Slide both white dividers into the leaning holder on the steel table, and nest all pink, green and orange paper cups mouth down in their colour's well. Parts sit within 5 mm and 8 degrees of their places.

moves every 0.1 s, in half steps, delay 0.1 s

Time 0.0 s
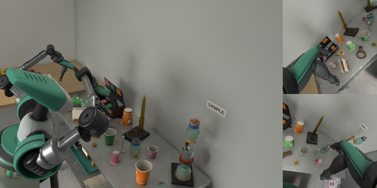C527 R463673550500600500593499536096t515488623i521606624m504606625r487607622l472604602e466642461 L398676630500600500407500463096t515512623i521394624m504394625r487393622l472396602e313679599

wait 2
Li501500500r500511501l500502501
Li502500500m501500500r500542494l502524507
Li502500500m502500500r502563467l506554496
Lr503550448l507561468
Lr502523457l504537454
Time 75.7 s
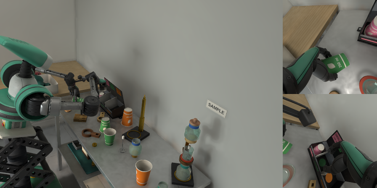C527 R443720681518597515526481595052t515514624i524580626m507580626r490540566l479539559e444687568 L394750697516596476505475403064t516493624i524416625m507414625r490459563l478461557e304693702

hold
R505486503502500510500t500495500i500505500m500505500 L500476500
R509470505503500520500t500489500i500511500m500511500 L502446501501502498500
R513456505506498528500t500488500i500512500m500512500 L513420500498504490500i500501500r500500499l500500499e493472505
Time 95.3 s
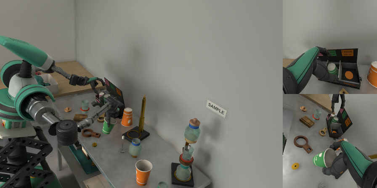C527 R471721586494600499499501600067t515506624i524587626m507588625r490541563l479540557e432681492 L443707665567573513466546418075t515498625i524408625m507408626r490460566l478461559e341686698

R502474522497510537500e534508543 L471492426501516462500
R501478523497510537500e531508541 L471494426503516463500
R502478522495510536500 L472494429502514465500
R501480521495510536500 L472492429501514464500e514526487
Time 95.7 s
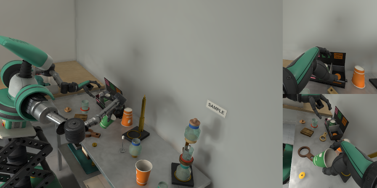C527 R470716590467594497505505600066t515507624i524587626m507587625r490541563l479540557e439683501 L437705649585552507471557423076t515498625i524408625m507408626r490460566l478461559e341693697

R501478521497510537500 L474492428501516462500e517524484
R501478521497510537500 L472494427501516462500e522526480
R502480519497510537500 L474494428501514462500e526530475
R501482521497510537500 L474492428501514462500
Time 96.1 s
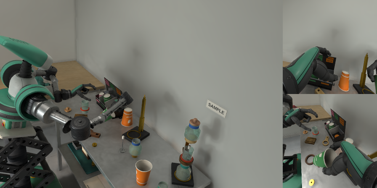C527 R469711594445584498510509599066t515507624i524587626m507587625r490541563l479540557e442684507 L433703635595530498478564426076t515498625i524408625m507408626r490460566l478461559e344697694

R501482521497510537500 L478492425503514463500e525548465
R499480520497510537500 L485492425503514463500e517562459
R499480520497512537500 L511492431503512468500e522558453
R499480520497512537500 L536492440502510474500
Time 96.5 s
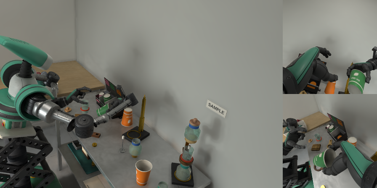C527 R468706599425566501514515598066t515507624i524587626m507587625r490541563l479540557e445686515 L430700619599504489489570429076t515498625i524408625m507408626r490460566l478461559e349707687

R499482520497510537500 L548494460501506485500
R501480521497510537500 L544496480
R498482521496508534500 L526498493500502500500
R497482519498508530500t501503501i500499500m500497500
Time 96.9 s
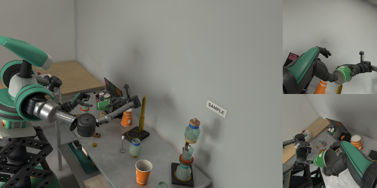C527 R468702603410543506517522596065t515507624i524587626m507587625r490541563l479540557e447688520 L439699612599495485493571430076t515498625i524408625m507408626r490460566l478461559e356712678

R497486514499508524500
R497490510498506517500
L500500500
hold
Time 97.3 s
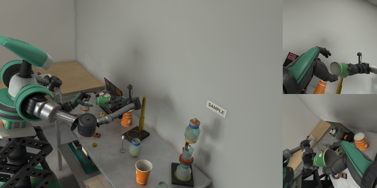C527 R467699606405529510518527595065t515507625i524587626m507587626r490541563l479540557e447689523 L439699612599496485493571430076t515498625i524408625m507408626r490460566l478461559e356712678

R500498500
hold
hold
hold
L516506495498498495500t500496500i500505500m500505500
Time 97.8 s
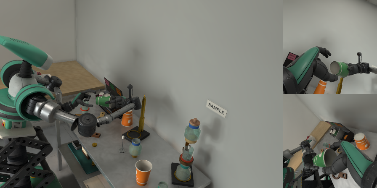C527 R467698606405529510518527595065t515507625i524586626m507587626r490541563l479540557e447689523 L439699612599496485492571430076t515498625i524408625m507408626r490460566l478461559e356712678

L531510492498496490500t500490500i500511500m500511500
L537508490499496493500t500490500i500512500m500512500
L533500492499498497500t500490500i500511500m500512500e506518476
L520498497t500491500i500505500m500506500e498518486
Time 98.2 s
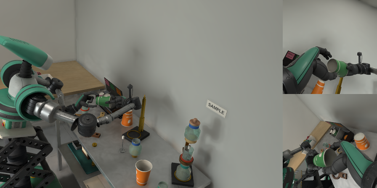C527 R467698606405529510518527595065t515507625i524586626m507587626r490541563l479540557e447689523 L446700610599491487497571430052t515488625i524421626m507421626r490460566l478461559e360715673

Lt500498500i500504500m500504500
Li500501500m500502499
Lr500500498l501500499
Lt500497499i500502499m500502499l501500498
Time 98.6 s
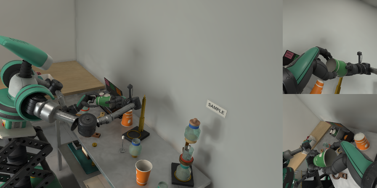C527 R467698606405529510518527595065t515507625i524586626m507587626r490541563l479540557e447689523 L447700610599491487497571430049t515487624i524423625m507424625r490460564l479461558e359716672

Li500502500r500499498
Rt500502500m500498500
R500500500t500501500m500499500
Rt500499500i500501500m500501500
Rt500499500i500502500m500501500
Rt500498500i500503500m500502500
Rt500497500i500503500m500502500
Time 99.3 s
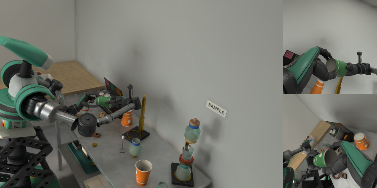C527 R467699606405529510518527595068t515506625i524588626m507589626r490541563l479540557e447689523 L447700610599491487498571430049t515487624i524423626m507424625r490459563l479461557e359716672

Rt500493500i500507500m500507500r500500501
Rt500488500i500512500m500512500r500500502l500500502
Rt500486498i500514499m500515500
Rt500490498r500500502
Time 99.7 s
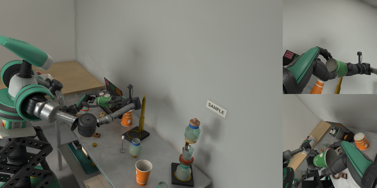C527 R467699606405529510518527595088t515496625i524599626m507598626r490541564l478539558e447689523 L447700610599491487497571430049t515487624i524423626m507424625r490459563l479461557e359716672

Ri500504499l500500501
Rt500497499r500499501
hold
Rt500499500
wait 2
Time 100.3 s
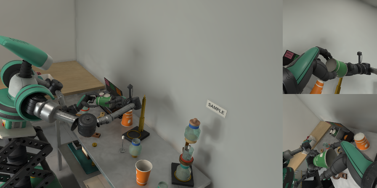C527 R467699606405529510518527595096t515487623i524605624m507606626r490540566l478539559e447689523 L447700610599491487497571430049t515487624i524424626m507424625r490459563l479461557e359716672

hold
Rl501500501
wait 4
R504498500 L495500502
R525496495 L471500508499500502500
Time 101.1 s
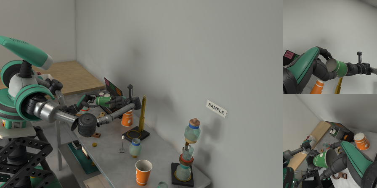C527 R467698606405529510518527595096t515488623i524605624m507606626r490540566l479539560e447689523 L447700610599491487497571430048t515487624i524424626m507424625r490459563l479461557e359716672

R552496486 L448502518499498506500
R570496469499502493500 L442502538498492517500e460500538
R576498449497502485500 L452500554495488527500e457494543
R565502428494504477500 L472496558494488533500e462490539
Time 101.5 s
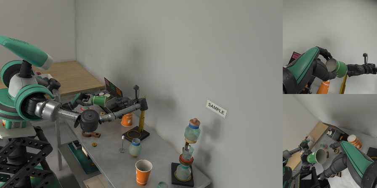C527 R479698602406532511520526594096t515488623i524605624m507606626r490540566l479539560e449687530 L437701616600499491494569428048t515487624i524424626m507424625r490459563l479461557e353716677

R550506413492506471500 L493496557493486535500e471488530
R542508402490506468500 L503494556496486534500e482486522
R538508400489506465500 L505494552496486534500e488486519
R536510404489506465500 L506496553495486536500e493486514
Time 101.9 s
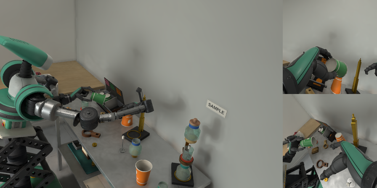C527 R491701581417555512531527591096t515488623i524605624m507606626r490540566l479539560e448681523 L435701630596527501483562423048t515487624i524424626m507424625r490459563l479461557e346713685

R535508406492506464500 L506494553493484535500e496484512
R535508406492506464500 L506494553493484535500
R534510405489508465500 L506496553495486536500
R534510405489508465500 L508496554495486536500
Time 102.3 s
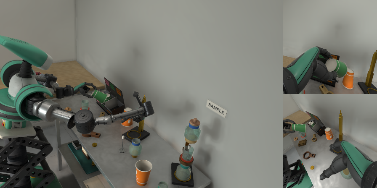C527 R500703560435575512542523588096t515488623i524605624m507606626r490540566l479539560e444678511 L436701642585552509477552418048t515487624i524424626m507424625r490459563l479461557e345710687

R534510405491506466500 L508494554495486536500
R534510407491506466500 L509494552495486536500
R534512407492508464500 L508496554495484536500i500502499m500503500r500500499l500499499e517476502
R534512405490508463500 L508496554495484536500e519474503
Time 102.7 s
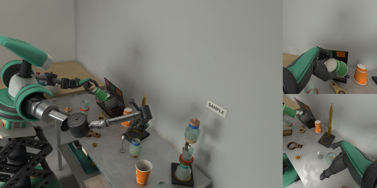C527 R507706543453588509551518584096t515488623i524605624m507606626r490540566l479539560e441678504 L437701652570570513473543414048t515487624i524424626m507424625r490459563l479461557e347707688

R532512404489508465500 L510496555496486534500e520476501
R534512405491508466500 L510496555496486534500e521478499
R535512406491506466500 L511496557493484535500e522474498
R533518407491506466500 L515498562493484535500
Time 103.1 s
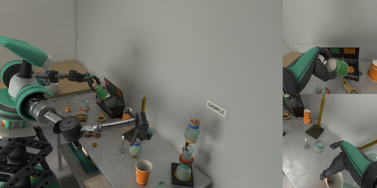C527 R516709522478597505559509580096t515488623i524605624m507606626r490540566l479539560e434677494 L438701664548586516473532409048t515487624i524425625m507425625r490459563l479460556e351702688

R530530412492506469500 L522504566496486534500
R523548433494506477500 L535512568496488529500
R515562458496504487500 L546516564498490521500
R508560480497502494500 L546518551498494512500
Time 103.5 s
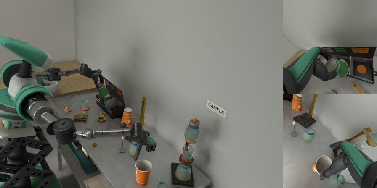C527 R523719505498600500563501577096t515488623i524605624m507606626r490540566l479539560e428677488 L444704680523596515477521405048t515487624i524425625m507425625r490459563l479460556e357696686

R503544495 L534516534
R498524499 L519508516
hold
hold
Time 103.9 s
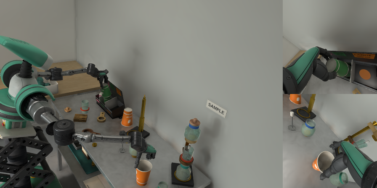C527 R523726504499600499564501577096t515488623i524605624m507606626r490540566l479539560e428677487 L449706684521597515477520405048t515487624i524425625m507425625r490459563l479460556e359695685

hold
R505518494t500503501i500498501m500498500 L505520503504498500500
R509536487501500498500m500499500l500500499 L511542506506498501500e499508497
R506544489t500502501m500498500l500499500 L514558507
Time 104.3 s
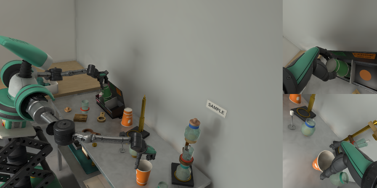C527 R524729503500600500564500577096t515490624i524604625m507605626r490540566l479539560e429678488 L450710685521596518478522405048t515487624i524425625m507425625r490459563l479460556e359696684

R502536496t500503501i500498501l500500499 L513560509
R498520499t500501500i500499500l500500501 L513562509
Rt500499500i499500500l500500501 L512558508
Ri500502499l500500501 L510548507
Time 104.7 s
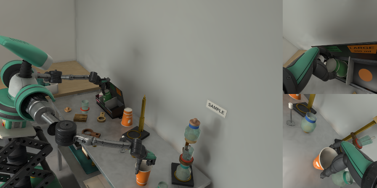C527 R525734502500600500563500577096t515490624i524601626m507604626r490540566l479539560e429679489 L453723687520596518478523405048t515487624i524425625m507425625r490459563l479460556e358701683

R500500500i500502499 L506536505
Rl500500499 L504518502
Ri500501500
Rt500502501
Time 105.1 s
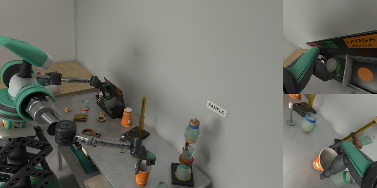C527 R525734502500600500564500577096t515489623i523600626m507604626r490540566l479539560e429679489 L454728688520596518478523405049t515488624i524424625m507425626r490459563l479460556e358703682

Ri501502499
Ri500502499
Rt500504501i500499500m500498500 Lt501497500
Rt500505501i500498501m500496500r500501498l500500498 L500500500t500499500i500501500m500501500
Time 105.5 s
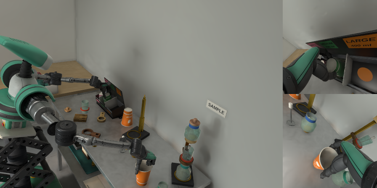C527 R525734502500600500564500577096t515491624i524603625m507604626r490540566l479539559e429679489 L454728688520596518478523405049t515488624i524424625m507425626r490459563l479460556e358703682

Rt500503500i500497500m500499499r499500500l501500500 L502502501t500501500i500499500m500499500
Rt500502500i500496500m500495499r500500501l500500501 Lt500501500i500498500m500498500
Rt500499500i500501500m500490500 Lt500502500i500497500m500498500
Rt500501500i500501500m500498500 L498500499t500503500i500497500m500497500
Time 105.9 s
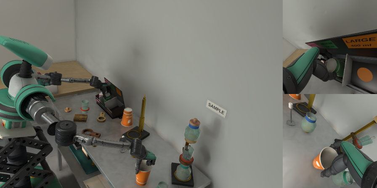C527 R525734502500600500563500577090t515495624i524599625m507599625r490540566l479539559e429679489 L454729688520596518478523405052t515489624i524423625m507423626r490459563l479460556e358703682

Rt500506501i500497501m500500501r500500499l500500499 Lt500505500i500493500m500493500r500500501l500500501
Rm500503500r500500497l501500497 Lt500503500m500492499r500500502
Ri500497500 Lt500500501l500500502
Ri500497500r500500497l501500497 Lt500499500i500498500m500498500r500500502l500501502
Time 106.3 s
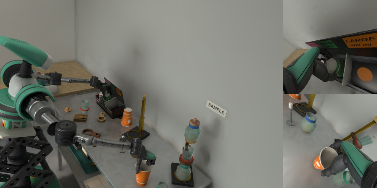C527 R525734502500600500563500577087t515497625i524599626m507597625r490540564l479539557e429679489 L454729688521596518478523405063t515493624i524416625m507415625r490459564l478460558e358703682

Rl500501498 L496484498
Rm500499500r500501498 L491464495t500499500
L489454494
L489460494r500500501
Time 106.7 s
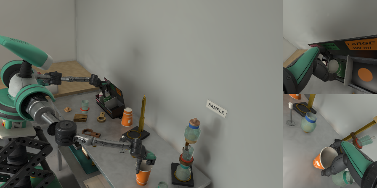C527 R525734502500600500563500577085t515498625i524598625m507597625r491541561l479540555e429679489 L453723687521596518478523405062t515492624i524415625m507415625r490459565l478461559e358702683

L495474497
Ri500498500 L498488499
hold
hold
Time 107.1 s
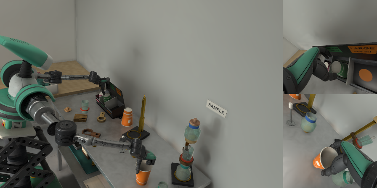C527 R525734502500600500564500577084t515498625i524598625m507597625r491541561l479540555e429679489 L452720687521596518478523405062t515492625i524415625m507415625r490459566l478461559e358701683

R499468502t500503500i500498501 L491472491503502499500t500504500i500496501m499496500l501500501
R495438509501500503500 L482446479505504496500t500510500i500490501m499491500
R483424529501502512500 L470438462511510488500t500510500i500490500m500490500e486486518
R470428554501504523500i499497500m500499500 L463450445516516481500t500507500e477494522
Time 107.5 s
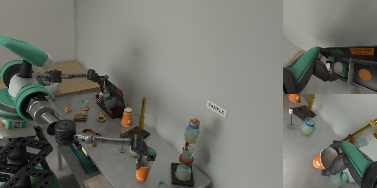C527 R523724505497600500564502577083t515499625i524598626m507597625r491541561l479540555e429678488 L449711682525594521475528407078t515500625i524406626m506407626r490459566l479461560e357699685

R461448575504506531500 L464470439520520479500
R456470585504508536500t501502500 L468488440521522477500
R455484587505508539500 L471498442522522475500
R456484585505508539500t501503500i500498500m500499500 L471498442522522475500
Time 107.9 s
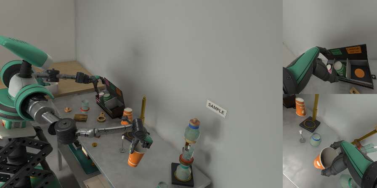C527 R514717520476597503566514574082t515499625i523596625m507596625r491541561l479540555e430677490 L443706671542586529468544416084t515503625i524404625m507404625r490459566l479461560e352700688

R455486583505508539500t500503500i500497500m500498500 L473498443521522477500
R455486583505508539500t500503500 L474498446521520477500e479502510
R456486581505508539500t499504500i500496500m500498500 L473500448522520475500e481500510
R459488580505508539500m500498500 L473500448522522475500
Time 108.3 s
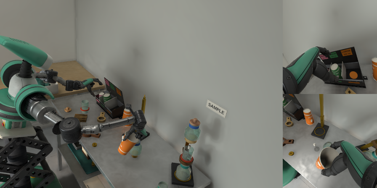C527 R502713540447584509563532570079t515501624i523595625m507594625r491541561l479540555e435679495 L438705658563569535466566432084t515503625i524404625m507404625r490459566l479461560e346702691

R459490580505508539500t500505501m500498500 L475502449523522478500
R459488580505508539500 L476500451521520477500
R457488579507508539500e517504524 L474500450521522477500
R456488576507508539500 L474500450522522475500e493498505
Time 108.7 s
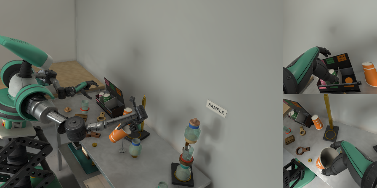C527 R492710557426566515556547568077t515502625i523594625m507593625r491541561l479540555e439681501 L433705647579551534469581450084t515503625i524404625m507404625r490459566l479461560e343704692

R456488576505508539500 L474498450522522475500e496496503
R454492580505508539500 L477500450522520475500e497500501
R456490581505510539500 L477498450522522475500e498502499
R453490582505510539500 L475500449522522475500e503500499
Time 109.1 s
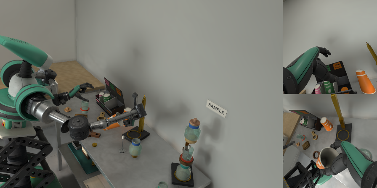C527 R483707572413545521546558567077t515502625i523594625m507593625r491541561l479540555e441682505 L429704637590533529477592467084t515503625i524404625m507404625r490459566l479461560e343704692

R452492583503508538500 L474500450522522475500
R452490583504508536500 L478498448522522475500
R452490579505508534500t500503500i500497501m500498500 L480498447521520477500
R457490570504508531500 L489498443521520477500e524496488
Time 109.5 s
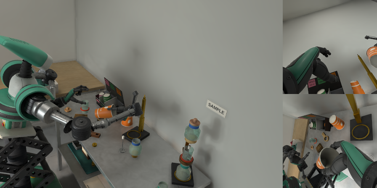C527 R471704592405517528531568566076t515503625i523594625m507593625r491541561l479540555e443687510 L424703624598510516492599488084t515503625i524404625m507404625r490459566l479461560e344704691

R466492557502506526500 L513498441520518479500e540494480
R477494540502504519500 L536498444515516483500e546496472
R486500522502502510500 L545498460509510491500e539500473
R496498507 L541496476e529500479
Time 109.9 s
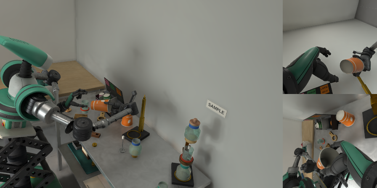C527 R466702601405503530523571566076t515502625i524593626m507592625r491541561l479540555e444689512 L428702613600497506503600499084t515503625i524404625m507404625r490459566l479461560e351704687

L523498490
hold
hold
hold
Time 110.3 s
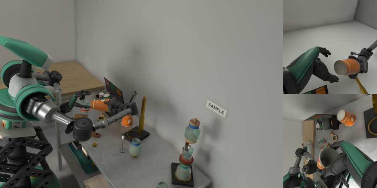C527 R466702601405503531523571566076t515503625i524593626m507592625r491541561l479540555e444689512 L433702611600497505503600500084t515503625i524404625m507404625r490459566l479461560e355704684

L500500500
hold
hold
L500502500
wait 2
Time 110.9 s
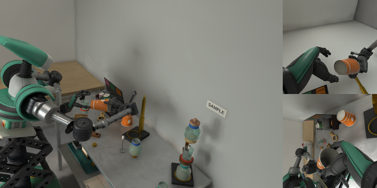C527 R466702601405503531523571566075t515503625i524593626m507592625r491541561l479540555e444689512 L433702611600497505503600500084t515503625i524404625m507404625r490459566l479461560e355704684

hold
L497510492497494492500t500496500i500506500m500505500
L499520484496488487500t500490500i500512500m500511500
L515522476495486484500t500490500i500513500m500512500
L532516474495488484500t500490500i500505500m500505500e525542443
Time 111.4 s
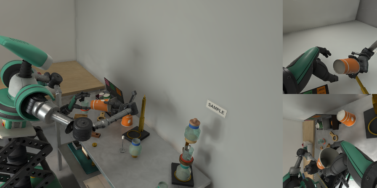C527 R466702601405503531523571566075t515503625i524593626m507592625r491541561l479540555e444689512 L433705609599491511510600498069t515496625i524413625m507412626r490459566l479461560e358710678

L538506479t500497500i500504500m500505500e514536455
L536498487499498497500t500498500e507518474
L522496496t500498500
hold
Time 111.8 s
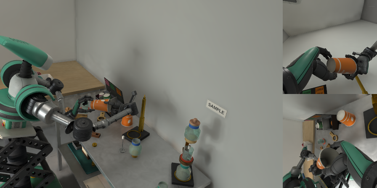C527 R466702601405503531523571566075t515503625i523593626m507592625r491541561l479540555e444689512 L440706606598485515516599497058t515491625i524418625m507418626r490459566l479461560e361715671

L500500500t500499500i499502500m500502500r500500499l500500499
Lr500500498l500500498
Lt500499500r500500497
Lt500498500i500501500l500500498
Lr500500498
Rt500501500i500499500
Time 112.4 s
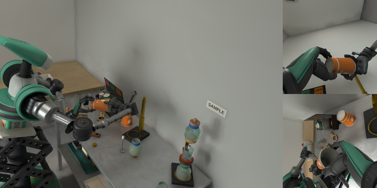C527 R466702601405503531523571566075t515503625i524593626m507592625r491541561l479540555e444689512 L441706606598485515516599497056t515490625i523420625m506419626r490460563l479461557e361714671

R500500500t500499500i500501500m500501500 Li500501500
Rt500499500i500501500m500502500 Lt500498500m500502500
Rt500498500i500502500m500503500 Lt500497500i500502500
Rt500497500i500502500m500503500
R503498499t500494500i500506500m500506500r500500501l500500501 L495500502
R518486496t500490499i500506500m500510500r500500502l500500502 L472502510501500503500
R532468494m500508500l500499503 L450506522503498508500
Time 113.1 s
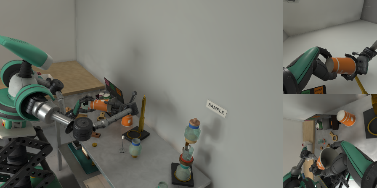C527 R468701600405503531523571566092t515494625i524601625m507600625r491541562l479540556e444689513 L439706607598486515515599497055t515490625i524420625m506420626r490460563l479461557e360714673

R524436501i500503499r500500502 L454502537506498519500
R505408507501500498500r499500502 L471496548509498530500e458468564
R495394509l500500501 L493490548514498534500e463454562
R494398511499500497500i500501500r500500502 L509488543513498536500
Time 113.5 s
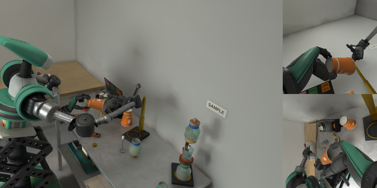C527 R470687601405503531524571566096t515490624i524603625m507604625r490541564l478539558e446686516 L432707614599501516499600502055t515490625i524420625m506420626r490460563l479461557e353711682

R493432517500500496500 L519488541513498536500
R491476522500500496500 L522488541513498536500
R491534522500500496500e497506496 L523488539513498536500
R492578516e495520488 L523488539513498536500
